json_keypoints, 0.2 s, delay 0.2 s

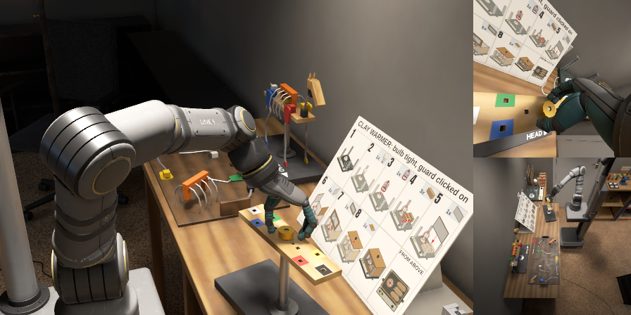R 402 34 206, -5 1 -100, 86 -51 -5, 41, tips 13 13 104, 20 66 105, 5 66 105. Base. Camera 39 -729 761, 30 85 -44, 94 -33 0
{"arm": {"points": [407.0, 31.8, 325.4, 375.5, 49.1, 206.9, 427.5, 18.0, 204.1], "thumb": [12.8, 12.8, 104.2], "index": [20.0, 66.3, 105.4], "middle": [5.4, 65.9, 105.0]}, "base": [0.0, 0.0, 0.000]}

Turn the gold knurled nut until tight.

{"arm": {"points": [406.8, 30.8, 326.2, 373.9, 20.4, 207.3, 429.4, 45.0, 205.3], "thumb": [13.0, 13.0, 104.0], "index": [20.0, 66.0, 104.6]}, "base": [-0.1, 0.0, 0.000]}
